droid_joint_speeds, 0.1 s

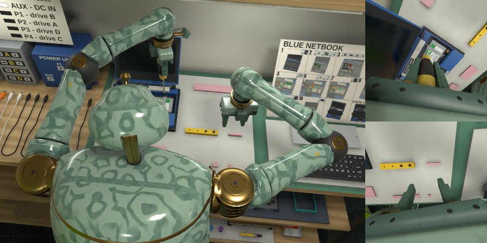R joints 104 65 -71 128 146 -129 101, 418 -268 971, 6 2 -100, 17 -98 -1, 52. L joints 123 -2 -97 50 149 -118 20, 601 -9 1016, 1 0 -100, -95 -31 -1, 29. Torso joints 211. Base. Camera -246 -124 1842, 60 3 -80, 8 -100 3

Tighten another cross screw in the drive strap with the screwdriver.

[-0.02, 0.01, 0.00, 0.03, -0.02, 0.02, 0.00, 0.53, -0.01, 0.04, 0.03, 0.10, -0.05, 0.02, 1.95, 1.00, 0.008, 0.003, 0.000, 0.00]
